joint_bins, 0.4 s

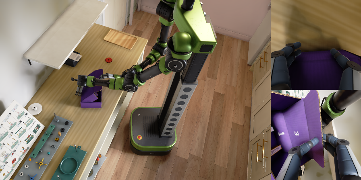R joints -46 -12 100 -48 -45 58, 521 34 1062, 97 16 18, -18 -3 98, 0, tips 0 -1 143, 12 16 146, -12 13 146. L joints -11 32 52 42 -71 78, 695 38 928, 28 -3 -96, -12 -99 0, 80, tips 0 49 146, 12 -48 147, -12 -48 147. Torso joints 771. Base. Camera 420 1127 2434, -9 -59 -80, -100 3 9

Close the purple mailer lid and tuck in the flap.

131 136 96 90 145 171 1 128 128 128 128 128 128 128 127 128 128 128 127 128 128 128 162 128 128 128 128 128 128 128 128 128 128 128 128 128
